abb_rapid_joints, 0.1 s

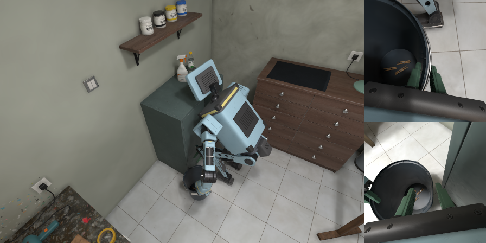R joints 52 -9 -86 88 -10 -58 -152, 252 263 385, 29 61 -74, 90 -44 -1, 46. L joints -12 53 -15 84 -71 35 -154, 39 404 241, -7 -53 -84, -96 25 -8, 20. Torso joints 126. Camera -356 1121 1949, 46 -54 -70, -82 -57 -9
T_ROB_R: MoveAbsJ [52.0,-8.8,-86.4,87.6,-9.9,-58.2,-152.0], vmax, fine, tool0;
T_ROB_R: g_MoveTo 45.6;
T_ROB_L: MoveAbsJ [-12.1,53.4,-15.4,84.5,-70.8,35.0,-154.4], vmax, fine, tool0;
T_ROB_L: g_MoveTo 20.3;
Set_torso [125.8];

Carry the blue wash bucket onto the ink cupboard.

T_ROB_R: MoveAbsJ [56.2,-9.2,-88.7,82.3,-3.3,-52.5,-150.7], vmax, fine, tool0;
T_ROB_L: MoveAbsJ [-10.7,55.0,-19.4,87.1,-76.0,33.9,-152.5], vmax, fine, tool0;
T_ROB_L: g_MoveTo 0.3;
